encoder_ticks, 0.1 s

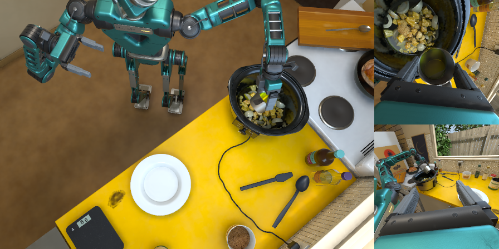R joints 62 31 -5 131 -79 77 8, 319 -70 421, 20 97 -15, 98 -20 5, 94. L joints 49 122 -36 106 -71 78 103, 310 555 269, 39 13 -91, 87 27 41, 84. Torso joints 196. Camera 691 283 1258, -23 -1 -97, -14 99 2
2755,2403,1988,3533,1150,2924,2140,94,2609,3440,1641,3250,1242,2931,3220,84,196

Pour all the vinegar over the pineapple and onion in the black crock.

2755,2403,1989,3534,1151,2924,2140,94,2662,3448,1589,3244,1275,2898,3217,74,196
